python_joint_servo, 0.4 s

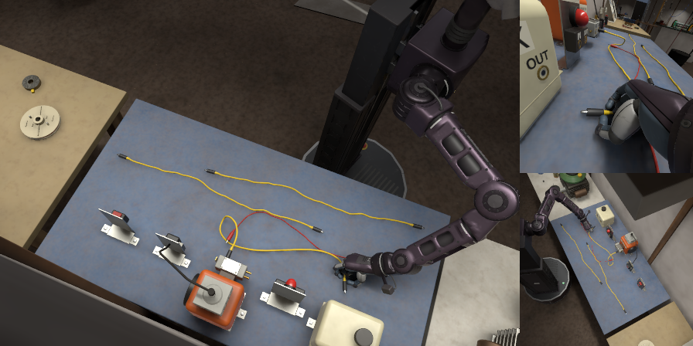R joints 94 15 133 99 14 18 -42, 230 -554 -2, 6 -47 -88, -99 -14 1, 7, tips 15 26 90, 15 54 91, 6 37 61, -9 33 54, -18 34 48. Torso joints 637. Base. Camera 179 -891 1197, -27 32 -91, 74 68 2
arm.servo_j([1.648, 0.265, 2.313, 1.733, 0.245, 0.321, -0.725])
arm.gripper.move(0.007)
arm.move_thumb(0.015, 0.026, 0.090)
arm.move_index(0.015, 0.054, 0.091)
arm.move_middle(0.006, 0.037, 0.061)
arm.move_ring(-0.009, 0.033, 0.054)
arm.move_little(-0.018, 0.034, 0.048)
torso.move(0.637)
base.move(0.000, 0.000, 0.000)

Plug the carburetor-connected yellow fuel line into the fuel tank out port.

arm.servo_j([1.646, 0.268, 2.314, 1.732, 0.246, 0.318, -0.725])
arm.gripper.move(0.004)
arm.move_thumb(0.015, 0.030, 0.088)
arm.move_index(0.016, 0.050, 0.089)
arm.move_middle(0.005, 0.037, 0.061)
arm.move_ring(-0.009, 0.034, 0.055)
arm.move_little(-0.017, 0.033, 0.050)
